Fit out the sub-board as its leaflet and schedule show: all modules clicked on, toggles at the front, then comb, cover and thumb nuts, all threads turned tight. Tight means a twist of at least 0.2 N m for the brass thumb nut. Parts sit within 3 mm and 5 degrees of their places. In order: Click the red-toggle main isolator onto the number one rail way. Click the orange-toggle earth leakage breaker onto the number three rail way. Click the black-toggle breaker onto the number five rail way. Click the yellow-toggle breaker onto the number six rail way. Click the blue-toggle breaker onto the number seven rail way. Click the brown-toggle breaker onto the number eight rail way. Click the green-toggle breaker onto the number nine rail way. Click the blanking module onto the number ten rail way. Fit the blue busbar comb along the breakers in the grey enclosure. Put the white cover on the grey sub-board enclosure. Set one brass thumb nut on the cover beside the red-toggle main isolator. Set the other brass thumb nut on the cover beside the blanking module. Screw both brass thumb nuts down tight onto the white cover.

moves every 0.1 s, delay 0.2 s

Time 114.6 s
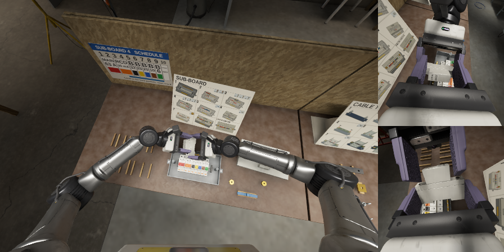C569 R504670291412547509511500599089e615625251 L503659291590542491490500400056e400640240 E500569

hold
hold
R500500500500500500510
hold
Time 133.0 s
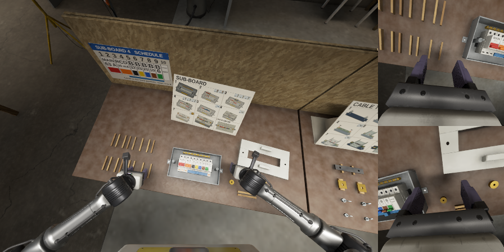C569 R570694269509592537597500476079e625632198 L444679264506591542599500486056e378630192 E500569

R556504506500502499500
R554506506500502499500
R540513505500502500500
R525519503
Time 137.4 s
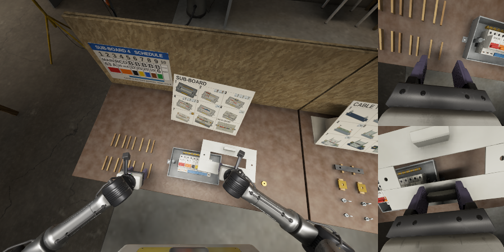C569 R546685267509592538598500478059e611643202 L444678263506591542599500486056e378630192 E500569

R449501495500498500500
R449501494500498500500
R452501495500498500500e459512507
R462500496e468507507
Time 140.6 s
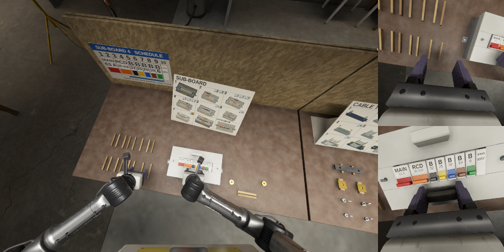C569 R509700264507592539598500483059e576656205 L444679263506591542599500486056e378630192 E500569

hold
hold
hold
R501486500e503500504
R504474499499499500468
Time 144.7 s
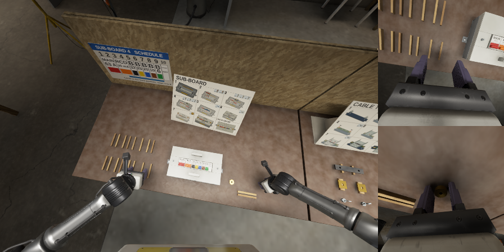C569 R605718250500600500589500546029e641612208 L444679263506591542599500486056e378630192 E500569

hold
hold
R500487500
R500472500
R501459501
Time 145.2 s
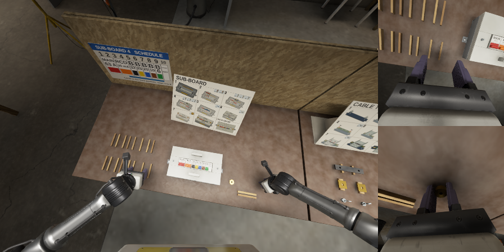C569 R605718250500600500589500546025e641612208 L444679263506591542599500486056e378630192 E500569

R499451501
R490451502500498500500
R480457504500496500500
R464474508500494500500
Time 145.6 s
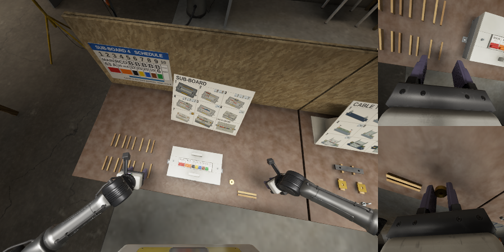C569 R604699251500600500589500546025e647600208 L444679263506591542599500486056e378630192 E500569

R452491511500493500500
R445500512500492500500
R445501512500492500500
R447501512500492500500
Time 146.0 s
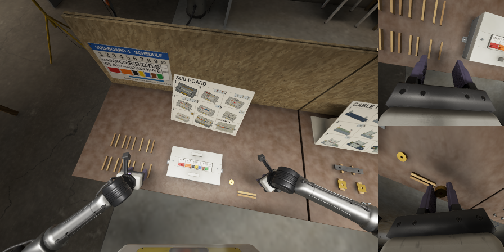C569 R588690254500600500584500554025e646601210 L444679263506591542599500486056e378630192 E500569

R447502512500492500500
R446502512500491500500
R447501512500491500500
R447501512500492500500
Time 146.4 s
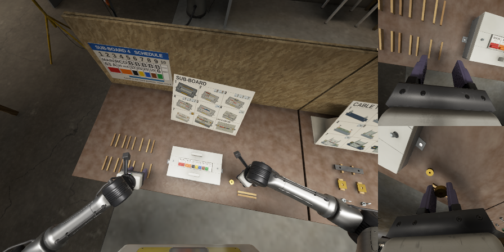C569 R562691260500600500575500566025e630625219 L444679263506591542599500486056e378630192 E500569

R447501512500492501500e459528526
R446501512500492501500
R447501512500492500500
R447501511500491500500
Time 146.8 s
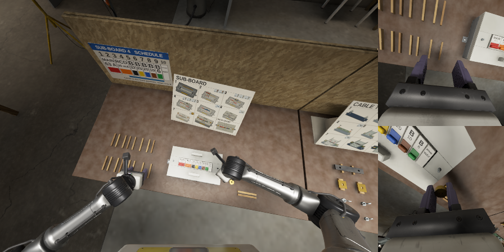C569 R542691265500600500568500573025e617636227 L444679263506591542599500486056e378630192 E500569

R447501511500491500500
R448501512500492500500
R447501512500492500500
R447500512500492500500
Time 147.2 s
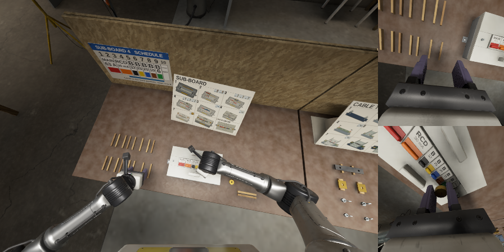C569 R519692270500600500558500582025e597644237 L444679263506591542599500486056e378630192 E500569

R447500512501492501500
R448501512501492501500
R450501511500492500500
R460500509500494500500
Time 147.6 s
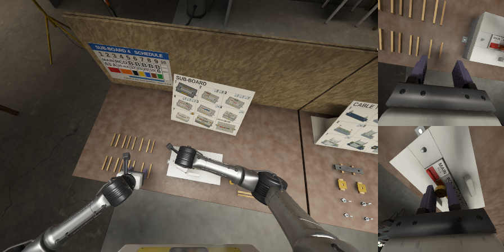C569 R496692275500600500548500588025e575647246 L444679263506591542599500486056e378630192 E500569

R473500506500496500500
R488500502500498501500
hold
hold
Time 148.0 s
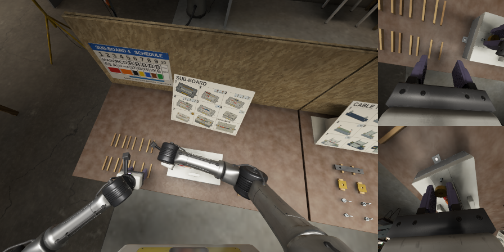C569 R481693278500600500540500592025e559646251 L444679263506591542599500486056e378630192 E500569

hold
hold
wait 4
R500506501
R501511502
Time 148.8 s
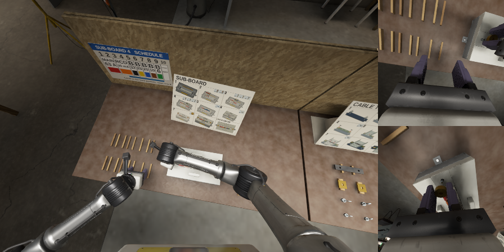C569 R481693278500600500540500592025e558646251 L444679263506591542599500486056e378630192 E500569

R500511502
R500508501
R500507500
R500506500
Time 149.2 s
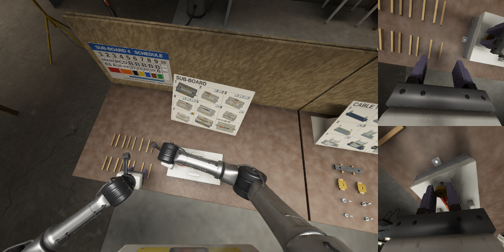C569 R481697279500600500540500592025e558646251 L444679263506591542599500486056e378630192 E500569

R500506500
R500506500
hold
hold
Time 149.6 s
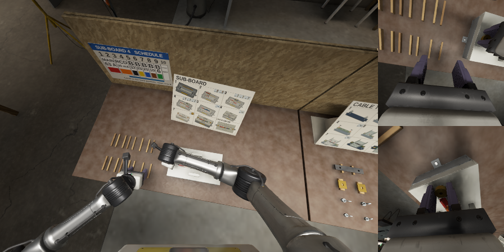C569 R481699279500600500540500592025e557646251 L444679263506591542599500486056e378630192 E500569

R500501501500500499510
R500500501500500499509
hold
hold
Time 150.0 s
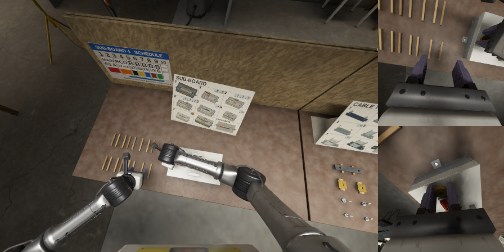C569 R481700279500600500540500592025e557646250 L444679263506591542599500486056e378630192 E500569

hold
hold
hold
hold
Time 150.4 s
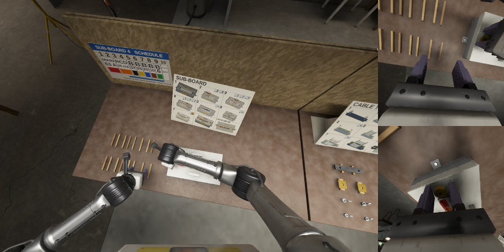C569 R481700279500600500540500592034e557646251 L444679263506591542599500486056e378630192 E500569

R500486499 L506502502498494500478
R503474498500498500508e509496508 L511505505496488500500
R519475495500492500500 L515506507495485500500
R534485490500486500500 L515506507495485500500
R543494486500483500500 L515507506495485500500
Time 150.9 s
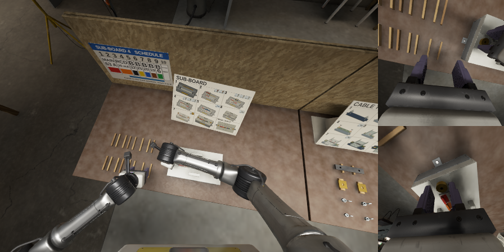C569 R482693278500600500538500593034e561645253 L447680265502592539600499497052e387637193 E500569

R546500485500481500500 L515507506495485500500
R546503485499481500500 L513505506495485500500
R547503485499481500500 L512504505496487500500
R546503484500481500500 L507503503498493500500
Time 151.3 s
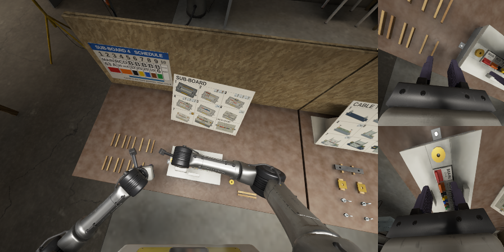C569 R498690273500600501516499599042e577644252 L452682267495595532599500517034e397645194 E500569

R546503484500480499500 L503501501499498500500
R545503485500480499500
R546503485500481500500
R546503485499481500500 L500500500
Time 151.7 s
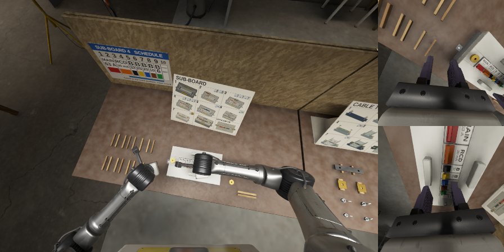C569 R518691267500600500487500599042e597638249 L455684269491596527596500529034e405649196 E500569

R545503485499481500500
R545503486500481500500
R546504485500481500500
R545508485500482500500
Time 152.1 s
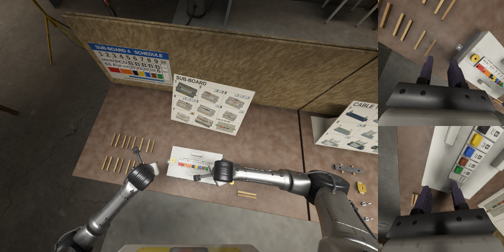C569 R537693260500600500459500591042e616629245 L455684269491596527596500529034e405649196 E500569

R542514486500483500500
R529526490500488499500
R515537495500494499500
R504536498500498500500
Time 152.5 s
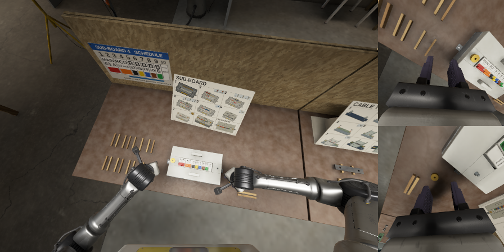C569 R558698253500600500434500575042e631618236 L455684269492596527596500529034e405649196 E500569

R501527499
R501514500500500500500
R500505501
hold
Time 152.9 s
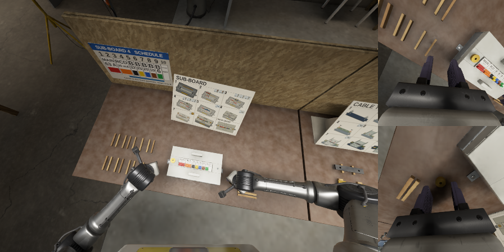C569 R561710252501600500432500573042e628622236 L455684269491596527596501529034e405649196 E500569

hold
hold
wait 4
R500507499
R500513498
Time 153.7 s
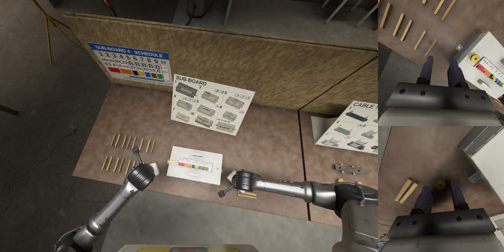C569 R561712253501600500432500573042e628622236 L455684269491596527596500529034e405649196 E500569

R500515498
R501512499500500501475
R501507500
R500503500
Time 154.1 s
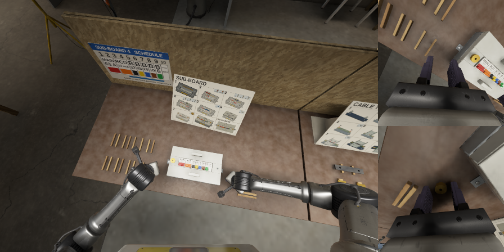C569 R561716252501600500432500573042e626624235 L455684269491596527596501529034e405649196 E500569

hold
hold
hold
hold
